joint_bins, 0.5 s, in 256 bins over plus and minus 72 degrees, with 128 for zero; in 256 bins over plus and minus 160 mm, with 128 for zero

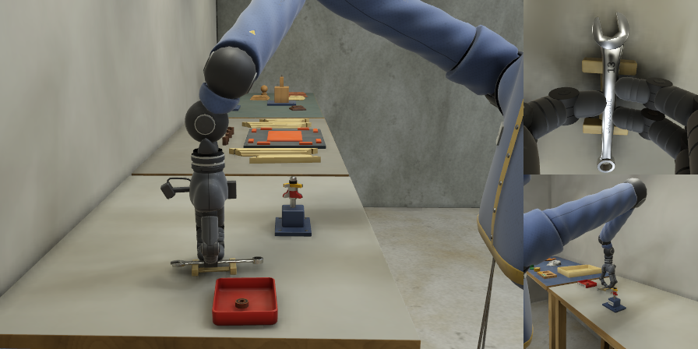R joints 120 -3 -122 95 -55 27 -96, 706 190 18, 0 -1 -100, 24 -97 1, 6, tips 0 -16 159, 15 13 161, -15 13 161. Torso joints 565. Base. Camera 447 1229 440, 15 -96 -23, -99 -15 -1

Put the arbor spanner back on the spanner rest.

128 128 128 128 128 128 128 47 128 114 130 128 142 129 128 142 129 128 128 128 128
